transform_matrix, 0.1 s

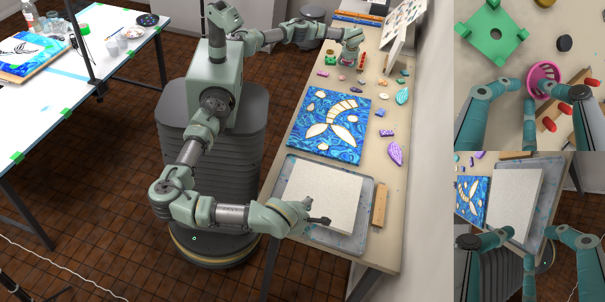R 348 -498 197, 36 54 -76, -43 -63 -65, 49, tips 0 -33 146, 28 16 146, -28 16 146. L 613 620 29, 10 46 -88, 20 86 47, 28, tips 0 22 146, 19 -11 146, -19 -11 147. Base. Camera 213 -1077 1074, -10 68 -73, 99 14 0
right matrix: 0.828 -0.432 0.357 0.348 -0.560 -0.629 0.539 -0.498 -0.008 -0.646 -0.763 0.197; gripper: 0.049; thumb: 0.000 -0.033 0.146; index: 0.028 0.016 0.146; middle: -0.028 0.016 0.146
left matrix: -0.975 0.197 0.103 0.613 0.222 0.862 0.456 0.620 0.001 0.467 -0.884 0.029; gripper: 0.028; thumb: 0.000 0.022 0.146; index: 0.019 -0.011 0.146; middle: -0.019 -0.011 0.147
base: 0.000 0.000 0.000

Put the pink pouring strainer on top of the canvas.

right matrix: 0.829 -0.432 0.356 0.348 -0.560 -0.629 0.539 -0.498 -0.009 -0.646 -0.763 0.196; index: 0.029 0.016 0.146; middle: -0.029 0.016 0.146
left matrix: -0.975 0.197 0.103 0.613 0.222 0.862 0.456 0.620 0.001 0.468 -0.884 0.029; gripper: 0.019; thumb: 0.000 0.017 0.146; index: 0.015 -0.009 0.146; middle: -0.014 -0.009 0.147
